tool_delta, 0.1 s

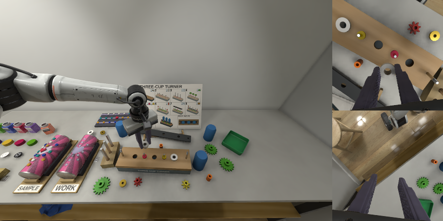R 378 243 50, 0 100 0, -68 0 73, 45. L -100 447 319, -1 100 0, -80 -1 -60, 31. Base. Head 10 38. Camera 571, 0 61 79, 100 0 0

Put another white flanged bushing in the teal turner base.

R500500500 L539489510501501491470 B500500500 E499500
